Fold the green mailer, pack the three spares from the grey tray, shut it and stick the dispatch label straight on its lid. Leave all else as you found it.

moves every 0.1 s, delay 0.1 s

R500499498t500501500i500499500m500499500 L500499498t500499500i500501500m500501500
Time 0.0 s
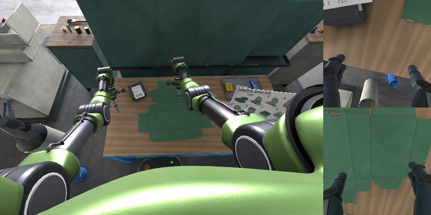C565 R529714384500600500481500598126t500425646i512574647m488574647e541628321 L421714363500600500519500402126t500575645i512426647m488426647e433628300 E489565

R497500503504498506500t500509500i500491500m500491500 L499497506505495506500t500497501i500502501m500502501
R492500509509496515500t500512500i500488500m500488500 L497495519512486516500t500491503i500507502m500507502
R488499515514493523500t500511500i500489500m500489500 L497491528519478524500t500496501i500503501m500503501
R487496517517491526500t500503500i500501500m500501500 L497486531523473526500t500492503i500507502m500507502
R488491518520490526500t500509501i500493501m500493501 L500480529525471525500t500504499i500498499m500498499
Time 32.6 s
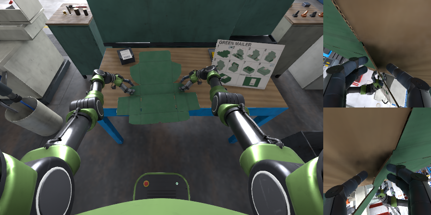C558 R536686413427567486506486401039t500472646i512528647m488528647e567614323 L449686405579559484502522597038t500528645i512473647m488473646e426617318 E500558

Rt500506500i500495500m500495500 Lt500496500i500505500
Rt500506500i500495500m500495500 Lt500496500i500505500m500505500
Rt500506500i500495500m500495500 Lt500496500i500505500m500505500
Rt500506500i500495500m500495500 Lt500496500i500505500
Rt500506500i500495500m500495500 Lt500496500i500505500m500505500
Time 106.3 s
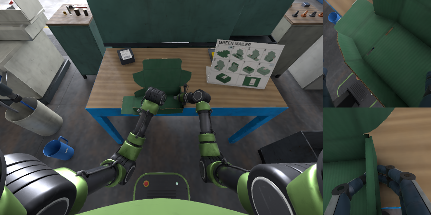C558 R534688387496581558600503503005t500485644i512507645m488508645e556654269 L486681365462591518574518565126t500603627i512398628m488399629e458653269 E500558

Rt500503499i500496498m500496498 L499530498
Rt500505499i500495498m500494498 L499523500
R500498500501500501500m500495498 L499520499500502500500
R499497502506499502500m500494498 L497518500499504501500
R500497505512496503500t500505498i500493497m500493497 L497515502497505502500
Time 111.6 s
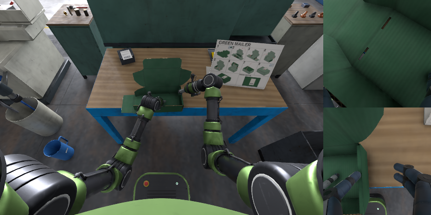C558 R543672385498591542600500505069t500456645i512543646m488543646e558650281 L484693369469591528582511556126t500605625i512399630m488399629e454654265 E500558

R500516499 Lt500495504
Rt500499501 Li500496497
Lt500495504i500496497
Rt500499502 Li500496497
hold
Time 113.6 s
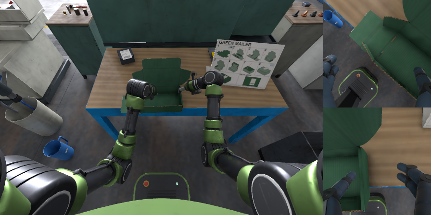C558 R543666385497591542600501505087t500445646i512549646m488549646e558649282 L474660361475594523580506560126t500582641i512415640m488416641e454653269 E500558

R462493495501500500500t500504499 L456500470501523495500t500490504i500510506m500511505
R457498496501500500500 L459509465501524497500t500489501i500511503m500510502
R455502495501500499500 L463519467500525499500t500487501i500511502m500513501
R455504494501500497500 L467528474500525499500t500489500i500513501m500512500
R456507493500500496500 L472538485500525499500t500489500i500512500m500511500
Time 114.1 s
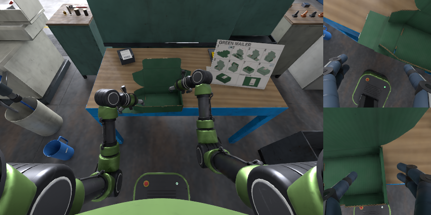C558 R529664384498590543600500505083t500449645i512549646m488549646e554649282 L458661351490595530594500533117t500566646i512431647m488433647e446656256 E500558

R459508493499500495500 L477544494500523499500t500490500i500511500m500511500
R471506495 L486534499500516499500t500490500i500511500m500511500
R484503497 L493519500t500501500i500499500m500499500
L498506499500503500500t500497500i500503500m500502500
R499500498 Li500503500m500503500
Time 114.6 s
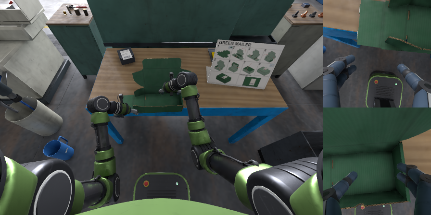C558 R514666382504591542600494505083t500449645i512549646m488549646e548649282 L450675347501595531600498505091t500554646i512445647m488447647e446657251 E500558

Lt500497499i500504499m500504499
Lt500497500i500504500m500504500
Lt500501500i500499500m500499500
Lt500496500i500503500m500503500
R501500499 L499500499t500499500i500503500m500501500
Lt500497500i500503500m500503500
Lt500500499i500502500m500501500
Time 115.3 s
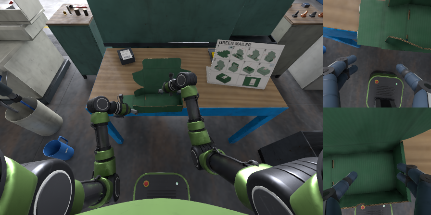C558 R514666381503591542600494505083t500449645i512549646m488549646e548649282 L450675347500595531600498505081t500549646i512450647m488452647e445657251 E500558

R501500499 Lm500500499
Lt500501500m500499500
Lm500499500
hold
R500510499 L500506500
R498529499 L499517501
R498547499 L498527503
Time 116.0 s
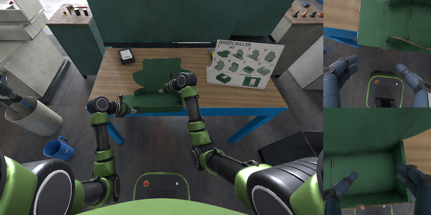C558 R514668382503591542600494505083t500449645i512549646m488549646e548649281 L449677348500595531600498505081t500550646i512452647m488452646e445657251 E500558

R499556499 L498531506
R500553499 L498526506
R500541499
R500529499 L500506501
R500523498
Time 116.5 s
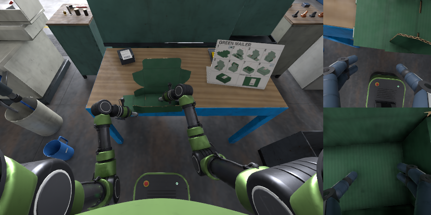C558 R514687382503591542600494505083t500449645i512549646m488549646e549651276 L449686350500595531600498505081t500550646i512452647m488452646e445657249 E500558

R501518498
Rm500500501
Rt500499501
hold
Rt500498501
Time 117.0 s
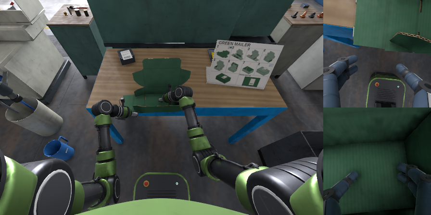C558 R513690383502590544600495505082t500451645i512549646m488550645e549651277 L449687351500595531600498505081t500550646i512452647m488452646e446657251 E500558

Rm500499502
hold
Rt500497501m500499502
Rm500499502 L500500502
L501500503
L501501503
Rt500497501m500499502
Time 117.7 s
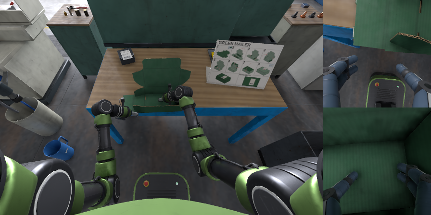C558 R513689383502590544600495505082t500450645i512549646m488550646e549651277 L449687351500595531600498505081t500550646i512452647m488452646e445657251 E500558

Rt500496501
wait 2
Rm500499502 L497500518
L495500535
L498500548499501499500
Rt500496500 L505501551
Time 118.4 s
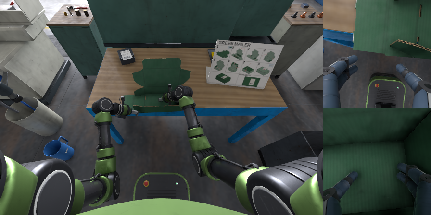C558 R513689383502590544600495505082t500450646i512549646m488549647e549651278 L448687356500595531600498505081t500550646i512452647m488452646e445656256 E500558

L518501546499501499500
Rt500495500m500499501 L529501539499501499500
L540501527499501499500
L546501515499501499500
L547501501499501499500
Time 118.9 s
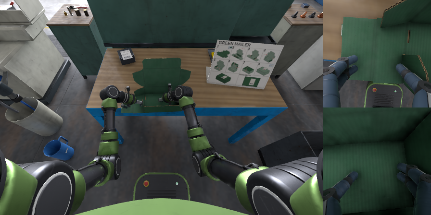C558 R513689383503590543600495505082t500450646i512549646m488549647e549651277 L455687373502595530600497503080t500549646i512452647m488452646e444653272 E500558

L542501491499501499500
Rt500494500m500500501 L529501490499500499500
hold
hold
L499500501t500500499
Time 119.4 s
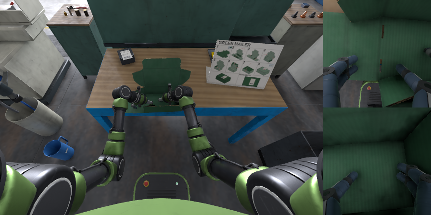C558 R513689383502590543600495505082t500450646i512549646m488549647e549651277 L470687371503596528600496503080t500549646i512452647m488452646e447653271 E500558

L485496508
L470490514501500501500
Rm500501501 L460481513
L458472506501500501500
L465461499501500501500t500500501
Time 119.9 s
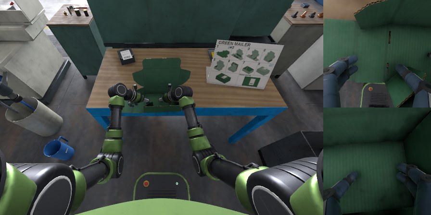C558 R513689383502590543600495505082t500449646i512549646m488549647e549651277 L465685374503596529600496503080t500549645i512452647m488452646e445653274 E500558

L475456496
L486466496
hold
hold
Rm500502501
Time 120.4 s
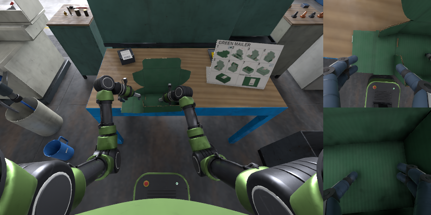C558 R513689383502590543600495505082t500450646i512549646m488549647e549651277 L453670373503595530600496503080t500549646i512452647m488452646e443652277 E500558

Rt500494500
hold
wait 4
L485505513
L470509526500499499500
Rm500503501 L458511535500499498500
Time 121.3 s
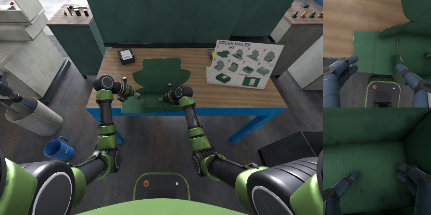C558 R513689383502590543600495505082t500450646i512549646m488549646e549651277 L452670373502595530600497503080t500549646i512452647m488452646e442651278 E500558

L456512539499500497500
L464514543497503497500
Rt500493500 L474518548495506498500
L485520552493509499500
L491522554492510500500
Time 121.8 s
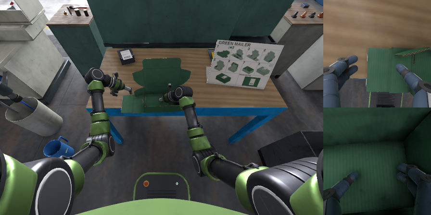C558 R513689383502590543600495505082t500450646i512549646m488549646e550651277 L437675389507596527600493501080t500549646i512452647m488452646e435643293 E500558

L498520549493508500500
Rm500503501 L503517542494506500500
L506515536496505500500
L518513526497504500500
L532512514
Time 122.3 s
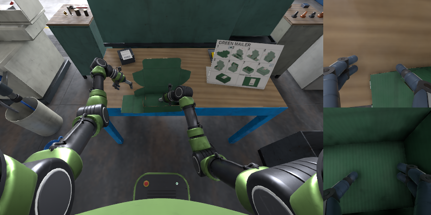C558 R513689383502590543600495505082t500450646i512549646m488549646e549651277 L435683408510598516599491490080t500549646i512452647m488452646e431621318 E500558

L533510497501500499500
L521506480503499498500
L509503466505497497500
Rm500504501 L506501457507496496500
L510500454509495496500
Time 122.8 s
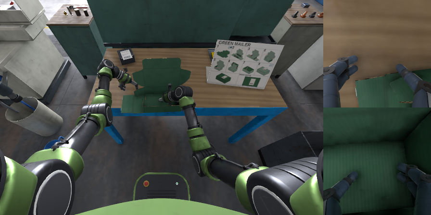C558 R513689383502590543600495505082t500450646i512549646m488549646e549651277 L444686407512598518599490489080t500549646i512452647m488452646e434626314 E500558

Rt500492499 L519499454510493497500
L528498459511491498500
L538497467512490499500
Rt500492500 L544496478513488500500
L548496491514488502500t500501499
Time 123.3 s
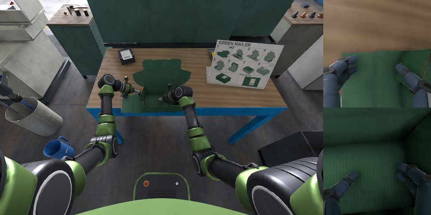C558 R513689383503590543600495505082t500450645i512549646m488549646e550651277 L453686390512594533599487498080t500548646i512452647m488452646e440647288 E500558

L547497504514488503500
L540498516512490503500
L530499521509492503500t500502500
L518500517506495502500
Lt500502500
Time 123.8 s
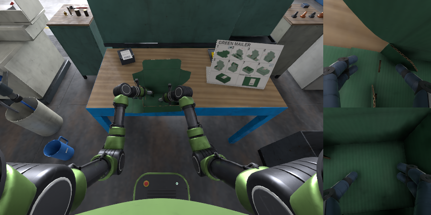C558 R513689383502590543600495505083t500450645i512549646m488549646e549651277 L468684391503587549599490511079t500548645i512452647m488452646e447652277 E500558

L503501504t500502500
L497501499499501499500
Rt500492501m500505502 L486501489496504498500
L472500481492507497500
L461499482488510496500
